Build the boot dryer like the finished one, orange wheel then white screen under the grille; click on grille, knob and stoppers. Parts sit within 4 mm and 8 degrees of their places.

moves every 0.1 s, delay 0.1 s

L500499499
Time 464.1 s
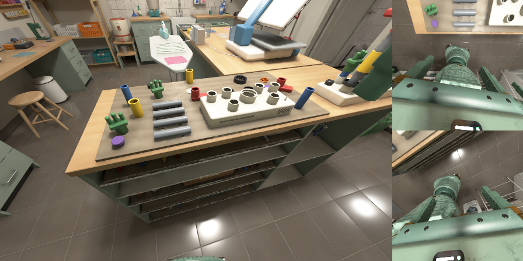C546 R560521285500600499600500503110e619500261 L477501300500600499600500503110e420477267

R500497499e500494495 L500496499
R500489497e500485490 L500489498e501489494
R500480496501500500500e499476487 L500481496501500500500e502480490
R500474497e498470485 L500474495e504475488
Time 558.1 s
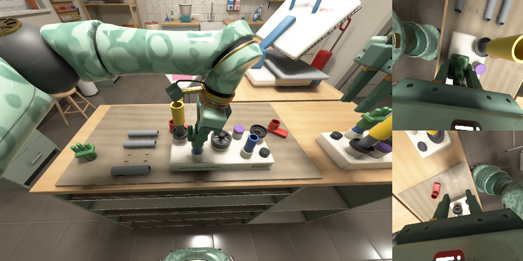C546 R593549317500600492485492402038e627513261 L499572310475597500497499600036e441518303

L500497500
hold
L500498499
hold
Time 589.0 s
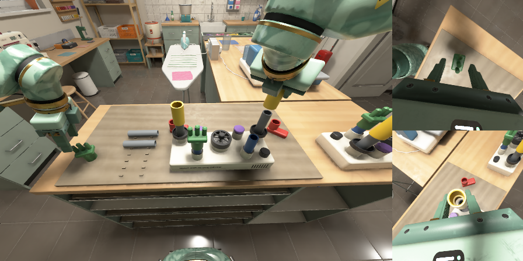C546 R555548332548571552573501432036e595491280 L402581315476597491465500594055e369529263

hold
hold
R500505501499501499500 L501507502
R499510502 L501516504
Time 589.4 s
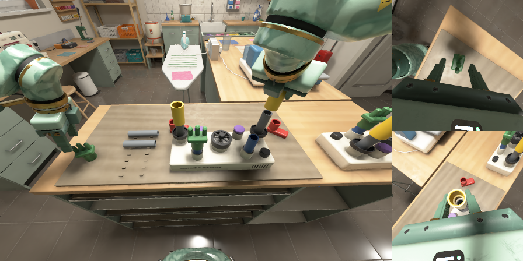C546 R555549333548571551573500432036e594491281 L402582315476597491465500594055e370529264

R499512502499500500500 L500524504
R499511500 L500527504
R501510499 L501527501
R501511499 L500525500
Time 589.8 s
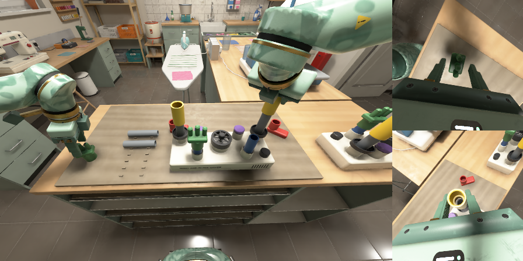C546 R555553333548571551573499432036e594493283 L402593317476597491465500594055e370534266

R500513499 L500521500
R500515499 L500515500500500499477
R500514499 L500508499
R500512499 L500502499501500500500
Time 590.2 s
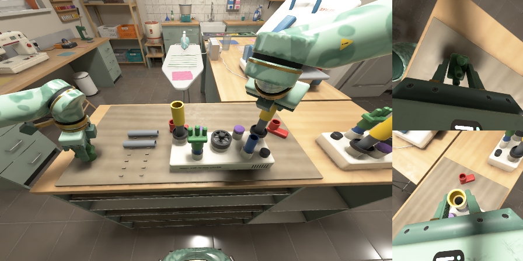C546 R555560333548571551573499432036e594495286 L402599317476597491465500594036e370537266

R500507500
hold
L500501500500500500494
hold
hold
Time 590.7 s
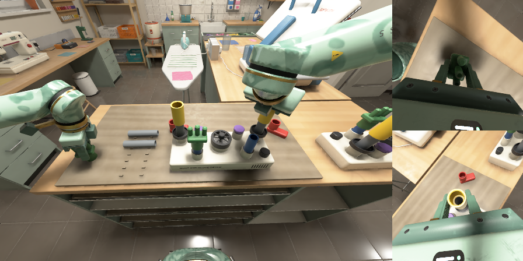C546 R555561333548571551573499432036e593496287 L402599317476597491465500594036e370537266

R500500499499500500511 L500491500
L500480500500498500500
L502465499500492500500
L505455498500486500500
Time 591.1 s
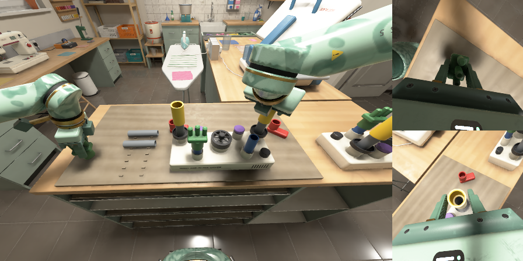C546 R555561333548571550573499432047e594496286 L402592317477597490461500592036e370534265

L511447498500481500500
R499498499 L518444498500477500500
R496493495 L527444498500474500500
R492487491 L535448497499472500500
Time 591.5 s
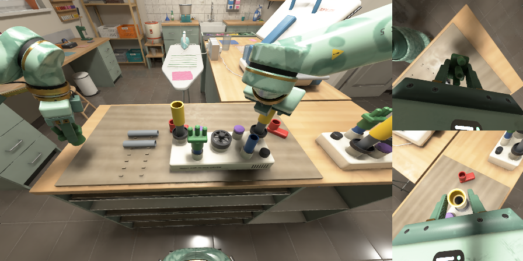C546 R554560332548572550573499432047e593495286 L409569316481597484434500575036e374524269

R491481485 L543455496499470500500e523472519
R494476482 L549461496500469500500e525472518
R511474480 L554468496500468500500e526480520
R529474480 L558474496500467500500e527488522
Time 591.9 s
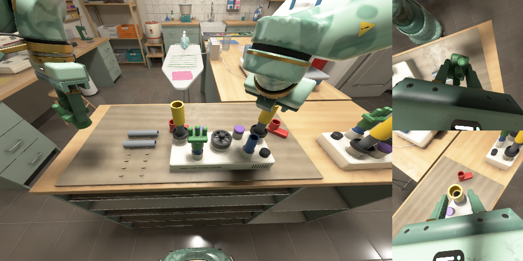C546 R553551326548571551573499432047e594490280 L429553315490597477408500540036e384513277

R542478481 L562481496500465500500e527499525
R546480483e546513464 L564485497501465500500e528506527
R547481484e548524468 L564490497501464499500
R548481485e545530467 L564494497500464499500
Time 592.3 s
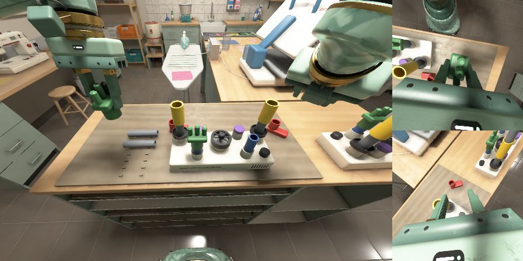C546 R571542318548572551573499432047e613494266 L455546313502597475400499490036e396514288

R549482485501500499500e540532465 L565497497500464499500
R548483485e535534466 L565499498501464499500
R545484487e528533470 L565500498501465499500
R541486489500501499500e521531475 L564502498501465499500
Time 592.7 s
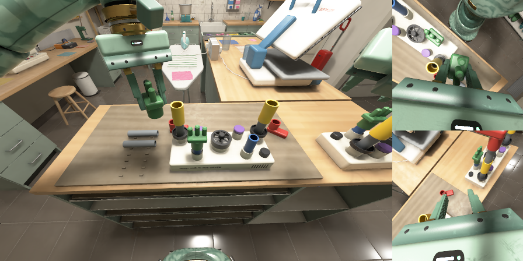C546 R590535313547572551574500432047e628509252 L481545312514597479418499443036e413522299

R532490491e514526483 L564504499501466499500
R523493493e509520490 L564505499501467498500
R512495497 L564506499501468498500
R504498499 L563507499501470498500
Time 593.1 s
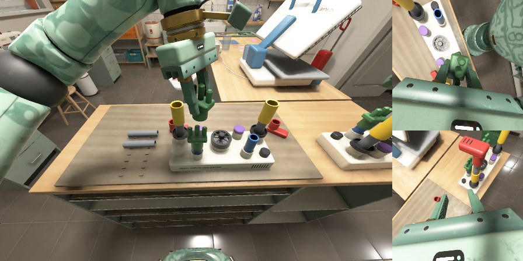C546 R600532310548572551573499432047e632517246 L508546311522597488453499412036e433528305

L562510499501472499500
L559513500501474499500
L552519500501478499500
L543522500501482499500e533512494
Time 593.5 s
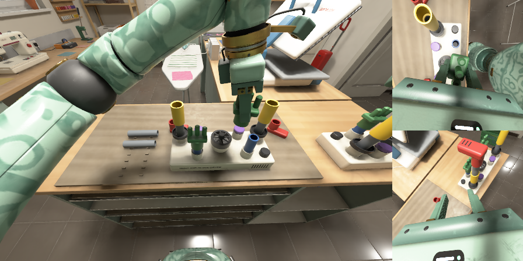C546 R601532310548571551573499432047e632517246 L532552311525597496488499401036e454531304

L528523500501487499500e520512496
L515520501501491499500
L506513501501495499500
hold
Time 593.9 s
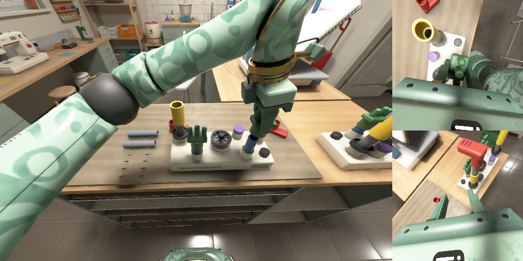C546 R601532310548571551573499432047e632517246 L540560311526597500503499400036e460536303

hold
R500499499
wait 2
L499500500
hold
L499500500
